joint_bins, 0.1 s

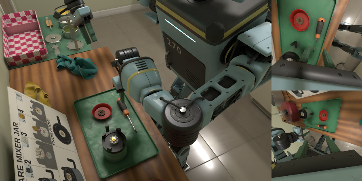R joints 117 70 -86 114 -53 76 36, 402 -235 317, -8 61 -79, 11 -78 -61, 60. L joints 104 13 -93 112 84 -89 3, 355 -8 151, 0 1 -100, -100 9 0, 40. Torso joints 465. Base. Camera 638 496 821, -36 -57 -73, -86 52 2

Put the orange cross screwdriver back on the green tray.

done
